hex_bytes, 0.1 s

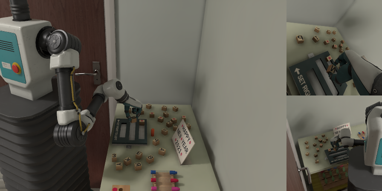R -34 686 1067, 4 100 -6, 88 -1 47, 12, tips 15 27 124, 15 64 125, 7 45 63, -10 42 56, -22 42 51. Base. Camera 1583, 1 46 89, 100 -2 0

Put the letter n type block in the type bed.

7147AA80F81A802926FFF800800800800800800800800800800800800800800800800800800
